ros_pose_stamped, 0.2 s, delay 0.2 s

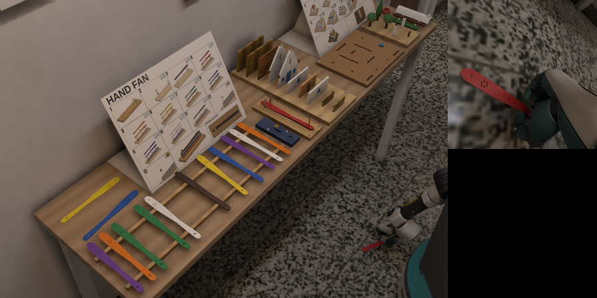R 236 -356 5, -9 7 -99, 32 -94 -10, 10, tips 17 29 106, 18 65 107, 6 43 74, -10 40 66, -22 39 60. Base. Camera 1008 848 1866, -4 -70 -72, -100 5 0
pose: {position: {x: 0.2364, y: -0.3559, z: 0.0053}, orientation: {x: -0.985, y: -0.164, z: 0.040, w: 0.042}}
gripper: {position: 0.0099}
thumb: {thumb_x: 0.0172, thumb_y: 0.0293, thumb_z: 0.1060}
index: {index_x: 0.0177, index_y: 0.0649, index_z: 0.1075}
middle: {middle_x: 0.0063, middle_y: 0.0433, middle_z: 0.0742}
ring: {ring_x: -0.0098, ring_y: 0.0402, ring_z: 0.0658}
little: {little_x: -0.0217, little_y: 0.0390, little_z: 0.0596}
base: {forward: 0.0000, left: 0.0000, turn_left: 0.000}

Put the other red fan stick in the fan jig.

pose: {position: {x: 0.2366, y: -0.3550, z: 0.0015}, orientation: {x: -0.985, y: -0.164, z: 0.041, w: 0.041}}
thumb: {thumb_x: 0.0172, thumb_y: 0.0292, thumb_z: 0.1060}
index: {index_x: 0.0176, index_y: 0.0650, index_z: 0.1075}
middle: {middle_x: 0.0064, middle_y: 0.0437, middle_z: 0.0739}
ring: {ring_x: -0.0098, ring_y: 0.0403, ring_z: 0.0662}
little: {little_x: -0.0213, little_y: 0.0391, little_z: 0.0599}
